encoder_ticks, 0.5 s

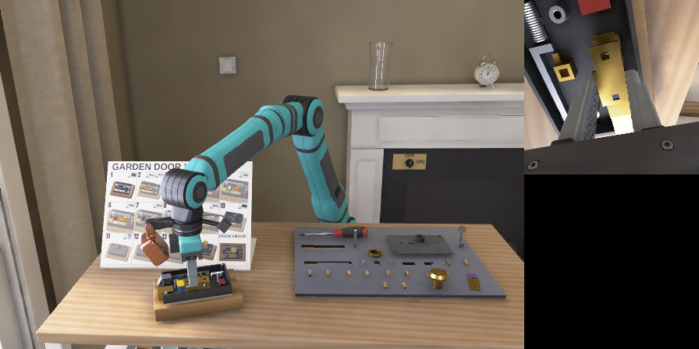R joints 28 25 76 0 79 45, 805 -389 80, 0 0 -100, 95 30 0, 27. Camera 1788 -127 681, -94 -9 -33, -8 100 -3
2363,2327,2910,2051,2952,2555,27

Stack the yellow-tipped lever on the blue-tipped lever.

2362,2328,2912,2050,2949,2560,0
